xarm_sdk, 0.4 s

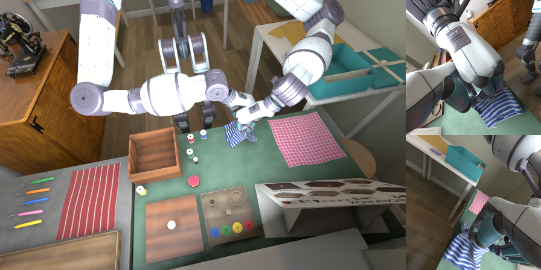R 440 189 98, 0 0 -100, 4 100 0, 0, tips 21 45 153, 25 65 153, 9 56 79. L 513 185 97, 0 0 -100, 4 100 0, 0, tips 19 -49 151, 25 -66 153, 9 -55 79. Base. Camera 939 -33 745, -56 5 -83, 18 98 -7
right.set_servo_cartesian([440.0, 188.6, 98.2, 179.9, 0.3, 177.8])
right.set_gripper_position(0)
right.move_thumb(21.5, 45.1, 152.8)
right.move_index(25.2, 64.5, 153.2)
right.move_middle(9.0, 56.1, 79.1)
left.set_servo_cartesian([513.0, 185.5, 97.1, 179.8, 0.1, 177.8])
left.set_gripper_position(0)
left.move_thumb(18.7, -48.9, 151.2)
left.move_index(25.3, -66.2, 153.3)
left.move_middle(9.0, -55.4, 78.6)
base.move(0.0, 0.0, 0.0)

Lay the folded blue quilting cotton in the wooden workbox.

right.set_servo_cartesian([439.8, 188.5, 109.0, 179.9, 0.2, 177.8])
right.move_thumb(24.6, 69.0, 143.4)
right.move_index(29.4, 44.5, 144.2)
right.move_middle(8.9, 55.6, 79.4)
left.set_servo_cartesian([513.0, 185.1, 107.7, 179.8, 0.0, 177.8])
left.move_thumb(23.6, -69.0, 143.3)
left.move_index(28.3, -46.1, 144.3)
left.move_middle(9.0, -55.2, 78.8)
base.move(0.0, -0.1, 0.0)
